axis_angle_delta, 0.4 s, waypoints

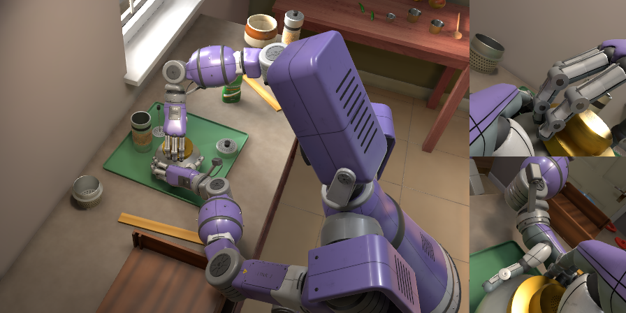R 500 -356 103, 0 0 -100, -11 99 0, 83, tips 5 -2 124, 25 95 126, 7 98 126, -12 93 121. L 504 -340 59, 24 -90 -37, -97 -26 0, 96, tips 15 27 114, 21 -114 118, 4 -117 119, -12 -114 118. Base. Camera 305 607 1166, 2 -67 -75, -99 -11 8

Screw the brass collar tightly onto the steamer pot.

right position: 0.3 0.2 -0.1; rotation: 0.02 -0.04 -1.00 14.1; gripper: 6.8; thumb: 2.6 4.9 -0.5; index: -0.6 -2.6 0.0; middle: -0.4 -1.3 0.0; ring: 0.0 -0.3 0.0
left position: 0.0 -0.1 -0.1; rotation: 0.02 0.00 1.00 0.9; thumb: -0.1 0.0 0.0; index: 0.0 0.3 0.1; middle: 0.0 0.4 0.1; ring: 0.0 0.3 0.1
base: 0.0 0.0 0.0
